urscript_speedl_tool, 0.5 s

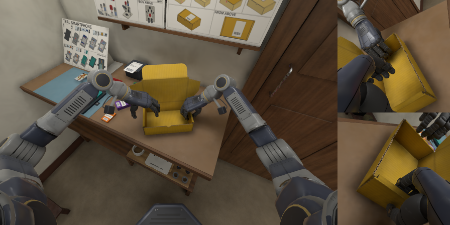R 109 555 434, -2 100 8, -100 -1 -6, 3, tips 15 40 120, 22 57 125, 4 59 124, -12 60 121, -27 85 110. L -100 480 386, 5 100 7, -99 5 -12, 82, tips 15 2 124, 21 -95 125, 4 -95 126, -12 -95 121, -27 -93 108. Base. Head 0 50. Camera 586, 0 77 64, 100 0 0

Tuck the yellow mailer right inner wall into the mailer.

speedl(in_tool([0.000, 0.000, 0.000, 0.00, 0.00, 0.00]), a=5) # right
rq_move(255) # right
set_thumb([0.000, 0.000, 0.000]) # right
set_index([0.000, 0.000, 0.000]) # right
set_middle([0.000, 0.000, 0.000]) # right
set_ring([0.000, 0.000, 0.000]) # right
set_little([0.000, 0.000, 0.000]) # right
speedl(in_tool([0.069, -0.035, -0.014, 0.11, 0.00, -0.70]), a=5) # left
rq_move(38) # left
set_thumb([0.000, 0.000, 0.000]) # left
set_index([0.000, 0.000, 0.000]) # left
set_middle([0.000, 0.000, 0.000]) # left
set_ring([0.000, 0.000, 0.000]) # left
set_little([0.000, 0.000, 0.000]) # left
set_base([0.000, 0.000, 0.000])
set_head([0.00, 0.00])
